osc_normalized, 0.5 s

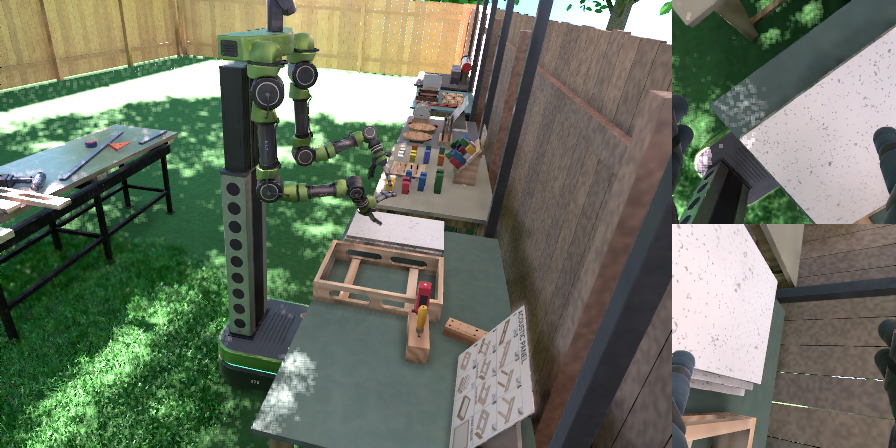R 535 32 1027, 65 69 -33, 27 19 94, 126, tips 0 -75 146, 12 73 146, -12 73 147. L 467 356 1033, 13 6 -99, 75 -65 6, 126, tips 0 75 145, 12 -74 146, -12 -73 146. Base. Camera 659 -1783 1867, -17 87 -46, 97 22 6

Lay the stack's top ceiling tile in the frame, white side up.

[-0.039, -0.016, -0.051, -0.141, -0.135, 0.211, -1.00, 0.000, 0.000, 0.000, 0.000, 0.000, 0.000, 0.000, 0.000, 0.000, -0.008, -0.001, -0.051, -0.021, 0.027, 0.073, -1.00, 0.000, 0.000, 0.000, 0.000, 0.000, 0.000, 0.000, 0.000, 0.000, 0.000, 0.000, 0.000]
